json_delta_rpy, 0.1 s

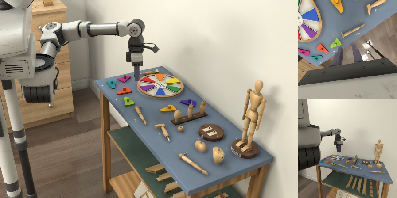R 643 223 190, 2 -6 -100, -11 -99 6, 29. Base. Camera 360 -1217 993, 20 82 -53, 98 -21 4

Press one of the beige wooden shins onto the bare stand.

{"arm": {"position": {"x": 7.2, "y": 22.9, "z": -3.2}, "rotation": {"roll": -0.6, "pitch": -0.9, "yaw": 0.4}}}
